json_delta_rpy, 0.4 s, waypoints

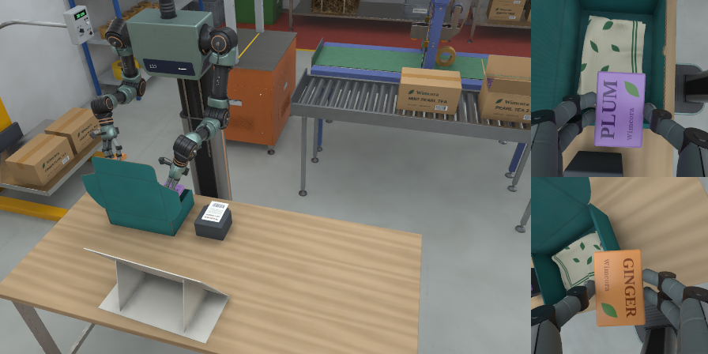R 379 -201 189, 41 27 -87, -31 -86 -41, 50, tips 0 -34 145, 12 33 147, -12 33 146. L 471 114 160, 0 -39 -92, -100 0 0, 50, tips 0 34 145, 12 -33 146, -12 -33 147. Base. Camera 1692 905 1297, -75 -24 -62, -28 96 -4

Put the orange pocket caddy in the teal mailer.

{"right": {"position": {"x": 39.8, "y": 42.6, "z": 0.0}, "rotation": {"roll": -13.3, "pitch": 0.1, "yaw": 45.4}, "grip": 0.28, "thumb": {"thumb_x": 0.0, "thumb_y": 10.6, "thumb_z": -2.2}, "index": {"index_x": 0.0, "index_y": -9.2, "index_z": -1.2}, "middle": {"middle_x": 0.0, "middle_y": -9.7, "middle_z": -2.1}}, "left": {"position": {"x": -0.1, "y": -0.5, "z": 0.2}, "rotation": {"roll": -0.1, "pitch": -0.1, "yaw": -0.1}, "grip": 0.28, "thumb": {"thumb_x": 0.0, "thumb_y": -10.9, "thumb_z": -2.1}, "index": {"index_x": 0.0, "index_y": 7.9, "index_z": -0.9}, "middle": {"middle_x": 0.0, "middle_y": 9.9, "middle_z": -2.3}}, "base": {"forward": -0.1, "left": 0.0, "turn_left": 0.0}}
